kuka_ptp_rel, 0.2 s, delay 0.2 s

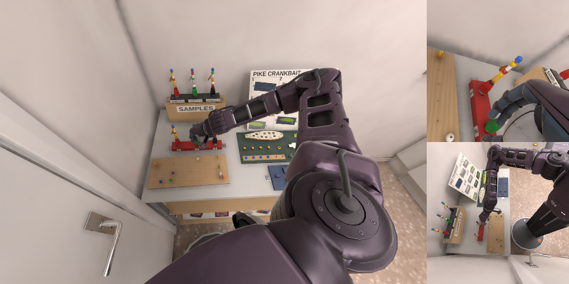R joints 84 62 -118 114 34 -39 66, 469 -208 129, 0 0 -100, 96 30 0, 19, tips 13 23 105, 20 55 105, 5 55 105, -8 34 55, -18 33 50. Torso joints 807. Base. Head -34 54. Camera 112 -43 669, 49 -33 -81, -56 -83 0

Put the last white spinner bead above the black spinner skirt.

PTP_REL {A1 -3.26, A2 -1.85, A3 0.06, A4 -3.51, A5 -4.02, A6 2.31, A7 2.66}
GRIP(19.2)
